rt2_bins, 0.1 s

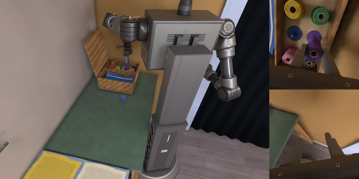R 341 -249 188, 68 13 -72, 20 -98 2, 50. L 577 197 159, 0 0 -100, 94 -35 0, 36. Base. Camera -757 387 969, 74 -16 -65, -16 -99 6

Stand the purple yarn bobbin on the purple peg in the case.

0 128 128 128 128 128 128 140 129 128 125 128 128 128 194 128 128 128
